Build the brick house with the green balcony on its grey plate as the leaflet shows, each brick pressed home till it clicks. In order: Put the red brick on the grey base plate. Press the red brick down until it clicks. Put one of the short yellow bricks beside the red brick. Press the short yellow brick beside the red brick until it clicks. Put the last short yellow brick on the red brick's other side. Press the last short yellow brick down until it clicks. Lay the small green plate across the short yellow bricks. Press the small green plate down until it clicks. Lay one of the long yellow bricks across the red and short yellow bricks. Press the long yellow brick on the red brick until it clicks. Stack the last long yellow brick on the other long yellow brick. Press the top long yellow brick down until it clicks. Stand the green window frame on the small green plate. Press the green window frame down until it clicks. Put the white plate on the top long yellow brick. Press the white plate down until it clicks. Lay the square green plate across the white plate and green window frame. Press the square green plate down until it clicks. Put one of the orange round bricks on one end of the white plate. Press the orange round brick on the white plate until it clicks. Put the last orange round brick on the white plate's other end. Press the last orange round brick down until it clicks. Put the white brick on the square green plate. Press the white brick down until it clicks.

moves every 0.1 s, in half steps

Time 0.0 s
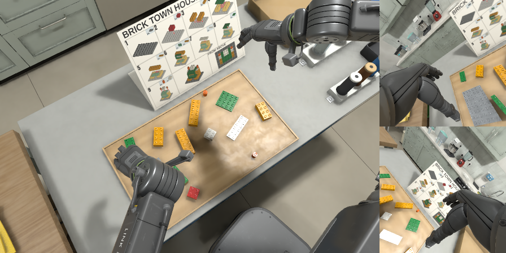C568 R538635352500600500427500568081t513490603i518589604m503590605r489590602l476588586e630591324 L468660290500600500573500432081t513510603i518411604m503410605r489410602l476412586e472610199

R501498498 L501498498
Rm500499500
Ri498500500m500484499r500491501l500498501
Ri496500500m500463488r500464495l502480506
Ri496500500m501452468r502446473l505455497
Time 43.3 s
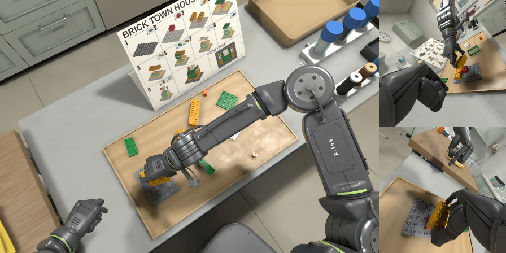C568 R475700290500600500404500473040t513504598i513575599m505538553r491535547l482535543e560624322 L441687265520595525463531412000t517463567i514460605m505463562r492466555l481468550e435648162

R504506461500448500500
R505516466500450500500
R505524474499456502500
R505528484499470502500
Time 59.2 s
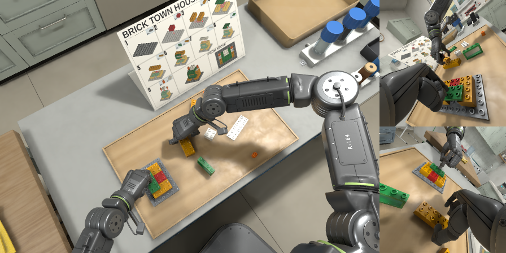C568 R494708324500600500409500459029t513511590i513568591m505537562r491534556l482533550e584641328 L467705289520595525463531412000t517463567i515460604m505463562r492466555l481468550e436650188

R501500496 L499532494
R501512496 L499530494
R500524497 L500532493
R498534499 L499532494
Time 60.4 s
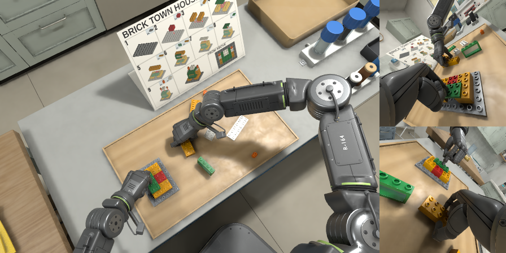C568 R493716323500600500409500459019t514517590i514559592m505537562r491534556l482533550e582645328 L467707289520595525463531412000t517463567i515461604m505463562r492466555l481468550e436652188

R502498497t499500500i500499500 L502482497
Rt500503499i500497498m500500499r500500498l500500499 Li500499501
Rt500506498i501494497m500500497l500500498
Ri501493497r500500497
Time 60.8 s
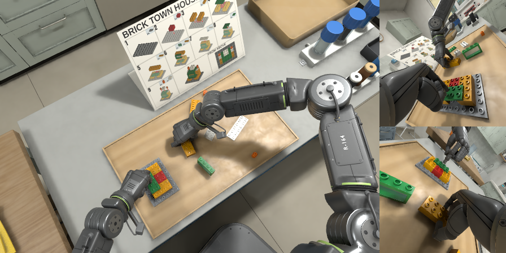C568 R494716323500600500409500459017t514518590i514558591m505537561r492534555l482533549e582645328 L467705288520595525463531412000t517463567i515461604m505463562r492466555l481468550e436651187

Rt501508498i502491497m500500497l501500498
Rm500500497r500500498l501500498
Rr500500498
R500492497m500500497r500500498l500500498 L498488493
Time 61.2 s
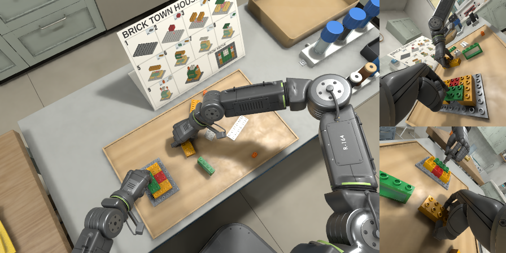C568 R493716323500600500409500459016t514519591i515558592m505537557r492534552l483533547e582645328 L467705288520595525463531412000t517463567i515460604m505463562r492466555l481468550e436651187

R498478496 L488470486
R490464483500496500500m500500498r500500498l500500498 L470452470e493480462
R475452459500492500500m500500498r500500498 L449444452e492484444
R459448432500488500500 L431446436e493490430
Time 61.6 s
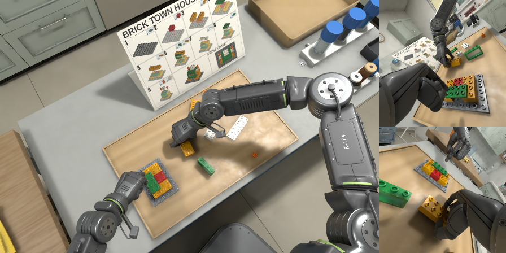C568 R492712322500600500410500457016t514519591i515558592m505537555r492533550l482533545e582643328 L463699285520595525463531412000t517463567i515460604m505463562r492466555l481468550e435648183

R442448407500486500500m500501498r500501498l500501498e439466495 L419452425e495498419
R431452391500484500500e423462490 L414456421e500500420
R427454383500484500500 L413458420e502498424
R432468390500484500500 L419462427
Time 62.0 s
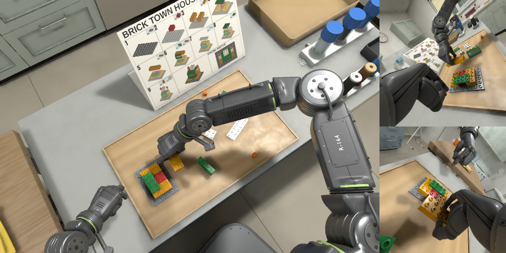C568 R482704306500600500413500450017t514519591i515558592m505538553r492534548l482534543e571637327 L450692273520595525463531412000t517463567i515460604m505463562r492466555l481468550e435648170

R445488407500486500500 L434468438
R460506433r500501499l500501500 L455476457
R479518462499494502500 L476486475
R493518482
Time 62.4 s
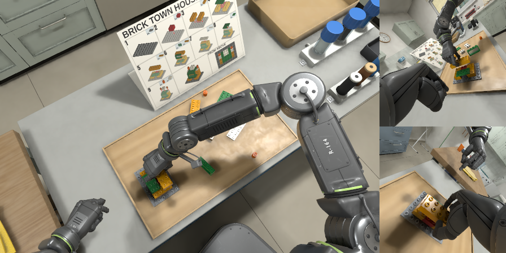C568 R474703294501600500417501445017t514519591i515558592m505538553r492535547l482535543e561636324 L441688265520595525463531413000t517463567i515460604m505463562r492466555l481468550e435648162

R501514496
R503508500
R503506500
hold
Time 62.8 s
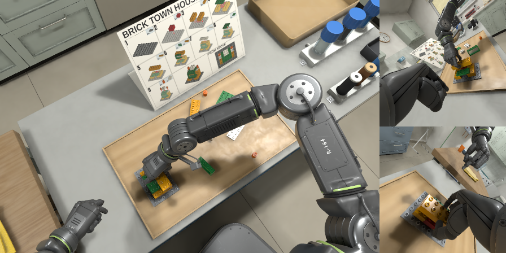C568 R474705293500600500417500444017t514519591i515558592m505538553r492535547l482535543e561638324 L440688265520595525463531412000t517463567i515460604m505463562r492466555l481468550e435647162

hold
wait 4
R504498501 L503498502
hold
hold
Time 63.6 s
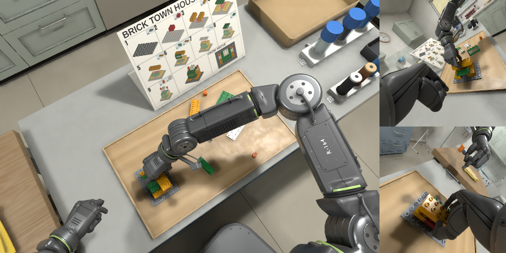C568 R474706293500600500417500444017t514519591i515558592m505538553r492535547l482535543e561638324 L440688265520595525463531412000t517463567i515460604m505463562r492466555l481468550e435647162

hold
hold
R503500500503502500500
R503502500503504500500
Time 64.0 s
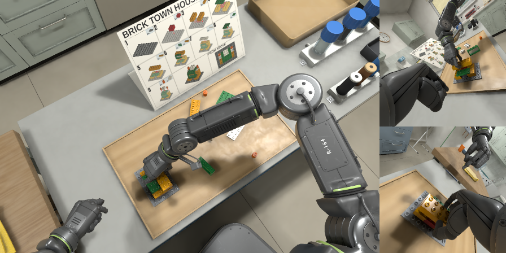C568 R474706294500600500417500445017t514519591i515558592m505538553r492535547l482535543e561638324 L440688265520595525463531412000t517463567i515460604m505463562r492466555l481468550e435647163

R503508500
R502510497
R501512498
R500510497
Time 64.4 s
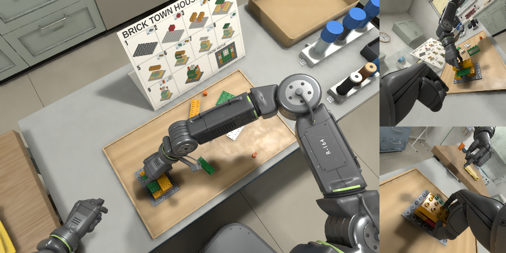C568 R474707294500600501416501446017t514519591i515558592m505538553r492535547l482535543e561638324 L440688265520595525463531412000t517463567i515460604m505463562r492466555l481468550e435647163

R501508498
R501506498
R501504498e496502499
R501504498e494496498
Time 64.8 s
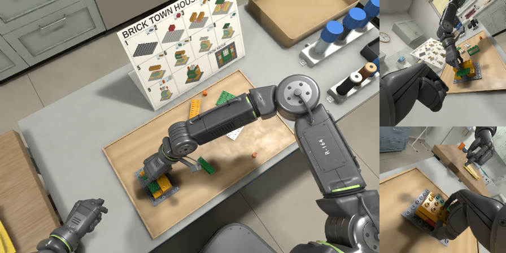C568 R474708293500600501416500446017t514519591i515558592m505538553r492535547l482535543e560638324 L440687265520595525463531412000t517463567i515460604m505463562r492466555l481468550e435647163

Re494496498
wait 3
R503500500t501504499i500495499
Rt500500501i500499500
R503498500t500499500i500501500
R503496500t499498500i500502500 L506500502
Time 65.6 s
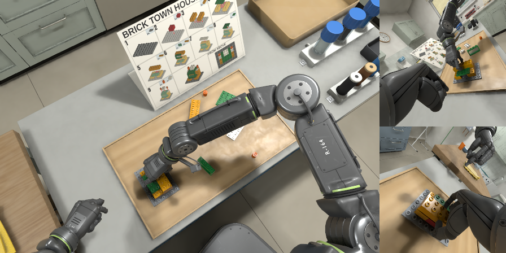C568 R474709293500600501416501446018t514518591i515560592m505538553r492535547l482535543e560637324 L440688265520595525463531412000t517463567i515460604m505463562r492466555l481468550e435647163

R503494500t500497500i500502500 L525504516
R503486500t500500499i500499500 L548510536
R507470508500504500500t500495500i500505500m500500501r500500501l500500501 L574516558
R515456524500510500500t499495499i499507499m500499504r500499503l500498502 L592520574
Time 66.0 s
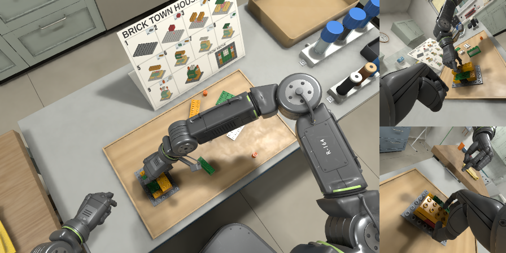C568 R474706294500600501416501446023t514515591i515562592m505538553r492535548l482535543e560637324 L447689271520595525463531412000t517463567i515460604m505463562r492466555l481468550e435647166

R530458557500522500500t499495500m500500505l501497503 L603522582e497488588
R548468590500532500500i499504499m500500505r500499506l500499503 L607524587
R558482616500540500500i499501500m500500505l500500502e584490515 L608526586
R566492626500542500500m500499504l500500502e583494512 L605530583
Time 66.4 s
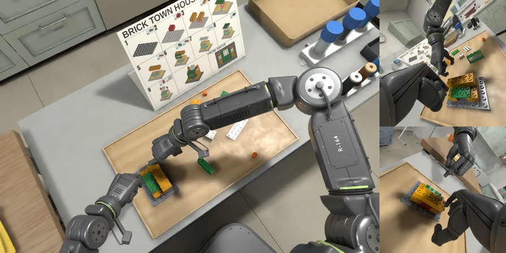C568 R481701308500600501408500461029t513511591i513568591m505537560r492534554l482533547e570634326 L464694285520595524463530412000t517463567i515460604m505463562r492466555l481468550e435645180

R566500629500544500500m500499503r500500502e578498509 L587534567
R566502632500544500500e574502505 L564538548
R565502631500544500500l500500501 L537534527
R565502631500544500500l500500501 L517526510
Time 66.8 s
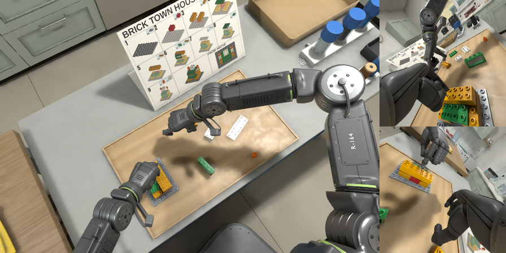C568 R491702329500600500401500484028t513511591i513567591m505536562r492534555l482533548e583634327 L474699293520595525463531412000t517463567i515460604m505463562r492466555l481468550e437644193

R566506629500544500500l500500501 L506514502
R562512624501544498500l501500502
R550522600501536498500e523512500
R536532569503528500500e507508500
